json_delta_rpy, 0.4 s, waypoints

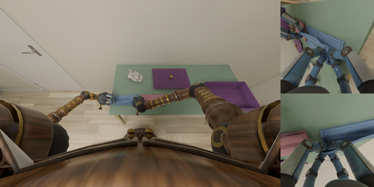R 516 40 847, 59 18 -79, 57 60 56, 4, tips 0 -12 175, 11 -3 174, -2 11 175, -13 2 176. L 507 281 849, 10 -76 -64, -76 35 -54, 4, tips 0 11 176, 13 -1 177, 3 -12 176, -10 2 176. Base. Head 0 62. Camera 100 3 1786, 47 0 -88, 0 -100 0

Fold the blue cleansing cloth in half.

{"right": {"position": {"x": 16.1, "y": 0.0, "z": 24.2}, "rotation": {"roll": 0.4, "pitch": 2.5, "yaw": 0.6}, "grip": 0.00, "thumb": {"thumb_x": 0.0, "thumb_y": 11.7, "thumb_z": -8.3}, "index": {"index_x": -19.3, "index_y": 3.0, "index_z": -12.9}, "middle": {"middle_x": 1.8, "middle_y": -21.1, "middle_z": -14.3}, "ring": {"ring_x": 22.3, "ring_y": -2.5, "ring_z": -14.6}}, "left": {"position": {"x": 16.0, "y": 1.2, "z": 26.2}, "rotation": {"roll": -0.5, "pitch": 3.1, "yaw": 6.0}, "grip": 0.00, "thumb": {"thumb_x": 0.0, "thumb_y": -12.4, "thumb_z": -8.8}, "index": {"index_x": -23.9, "index_y": 0.6, "index_z": -16.2}, "middle": {"middle_x": -3.2, "middle_y": 23.7, "middle_z": -16.2}, "ring": {"ring_x": 21.8, "ring_y": -2.5, "ring_z": -14.8}}, "head": {"pan": 0.1, "tilt": 0.0}}
